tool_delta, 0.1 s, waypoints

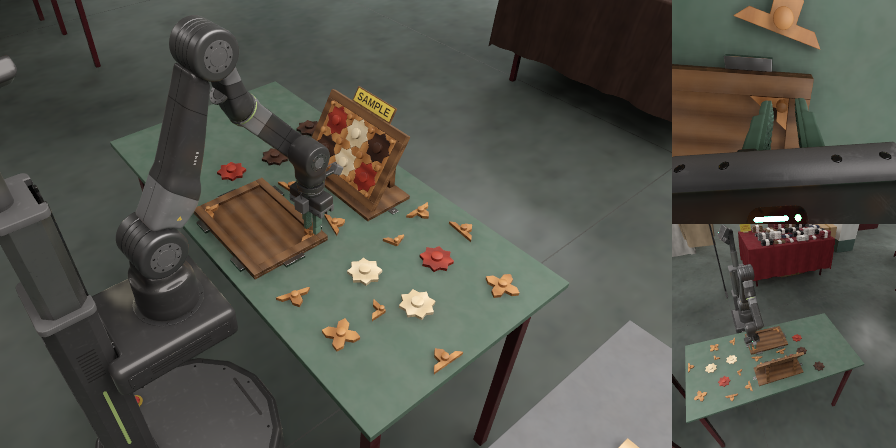R -64 1015 1106, 0 100 0, 74 0 -67, 22. Base. Camera 1061, 0 67 74, 100 0 0

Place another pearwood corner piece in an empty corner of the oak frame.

R544559476500501499508 B500500500
